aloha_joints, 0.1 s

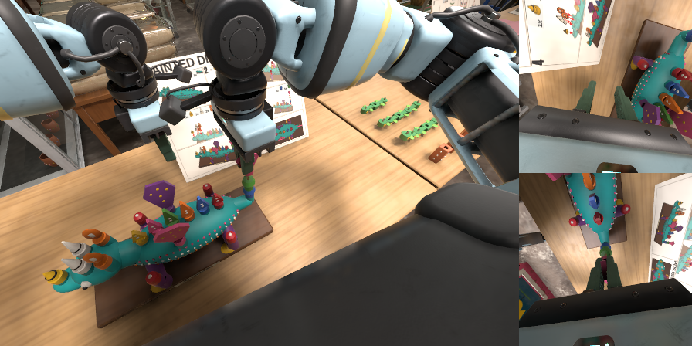R joints 125 31 -80 115 99 -100 -11, 423 -96 196, 0 0 -100, 99 13 0, 7. L joints 136 13 -104 79 -72 83 -20, 554 35 164, 0 0 -100, -99 -12 0, 35. Torso joints 366. Base. Camera 197 -29 479, 56 -24 -80, -39 -92 0
[2.376, 0.221, -1.821, 1.379, -1.260, 1.445, -0.351, 0.32, 2.180, 0.533, -1.391, 2.012, 1.734, -1.739, -0.198, 0.06, 0.366, 0.000, 0.000, 0.000]

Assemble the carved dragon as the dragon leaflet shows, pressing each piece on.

[2.377, 0.221, -1.821, 1.379, -1.260, 1.445, -0.350, 0.32, 2.178, 0.532, -1.393, 2.011, 1.730, -1.737, -0.198, 0.00, 0.366, 0.000, 0.000, 0.000]
